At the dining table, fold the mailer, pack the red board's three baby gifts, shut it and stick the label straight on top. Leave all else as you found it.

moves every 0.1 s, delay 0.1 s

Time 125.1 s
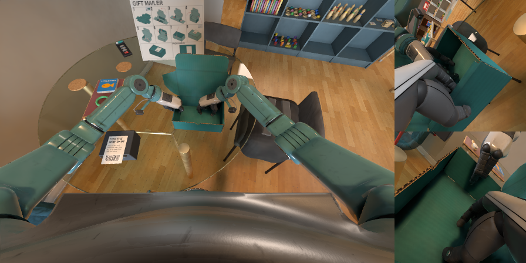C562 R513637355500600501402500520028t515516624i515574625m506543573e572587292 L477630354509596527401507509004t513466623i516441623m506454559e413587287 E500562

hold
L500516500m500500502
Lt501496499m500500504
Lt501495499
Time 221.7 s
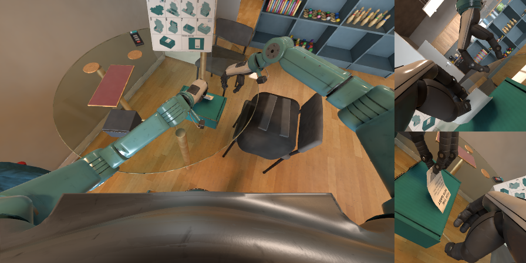C562 R538608368500600500415500553030t515524624i521569625m504569625e599559298 L507605354519584550459554426000t515459623i521448624m505449625e427598277 E500562

R470504506 L496515490509500496500e492512475
R463506506 L495519489512500495500e494515466
R462507505 L495520489513500495500e499516463
R464512502 L497521491513500495500
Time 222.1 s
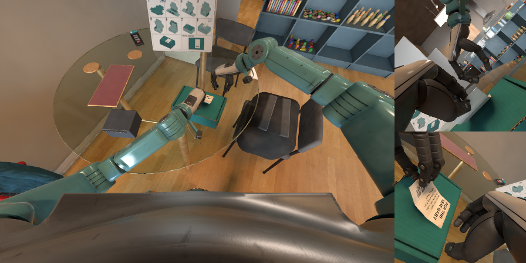C562 R525611370500600500415500553030t515524624i521569625m504569625e589560303 L505611350524574563463567435000t515459623i521448624m505449625e424604264 E500562

R466516499 L498520492511500495500
R474516496 L499514495507500497500
R483514496
R492514497 L500501500
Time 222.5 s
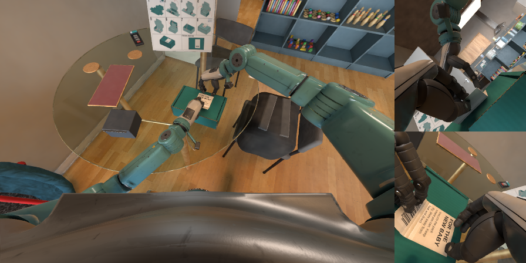C562 R513617369500600500415500553030t515524624i521569625m504569625e581564304 L505617348528566570466575443000t515459623i521448624m505449625e428608253 E500562

R497514499
R500509500
R501505499
R499500496t500502500i500499500
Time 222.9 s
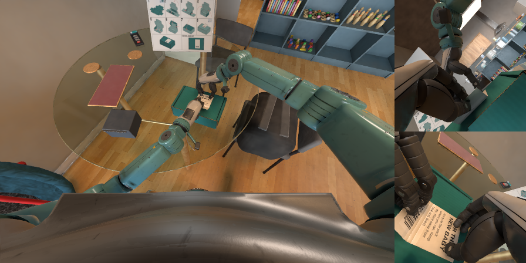C562 R512619369500600500415500553030t515524624i521568625m504569625e580565304 L505617349528566570467575443000t515459623i521448624m505449625e428608253 E500562

R497495491t501506499i500497500m500499500
R494493483t501506499
R493495479t500498501i500502501m500501501
R494505483t500496501
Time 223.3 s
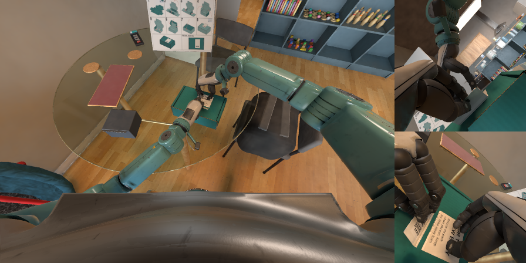C562 R510617363500600500415500553025t515528623i521566625m504568625e584565303 L505617348528566570467575443000t515459623i521448624m505449625e428608253 E500562

R496511491i500503500m500501500
R498511496e500502499
R499508498 Lt501491497i499506498m500504498
Lt500497499i500502499m500501499
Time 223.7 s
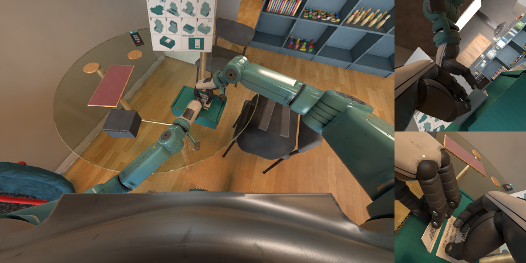C562 R509620361500600501415500553030t514524624i521569625m504569625e584566302 L505617349528566570466575443000t515459623i521448624m505449625e428608253 E500562

Lt500501500i500499500m500499500
Rm500501501 Lt500501500m500499500
Rt502500501 Lt500502500i500498500m500498500
Ri500502501 Lt500502500i500497500m500497500
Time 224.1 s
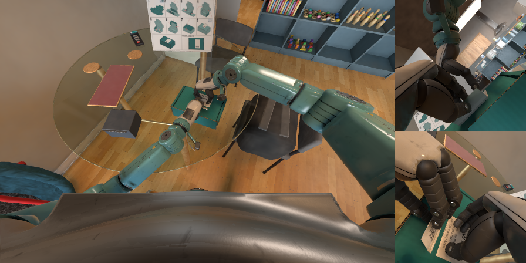C562 R509620361500600500415500553030t514524624i521569625m504568625e584566303 L505617349528566570467575443000t515461624i521447624m505448625e428608253 E500562

Rm500502501 Lt500504500i500496500m500496500
R501508499i500501500
Rt503500500 Lt500503500i500499500
hold
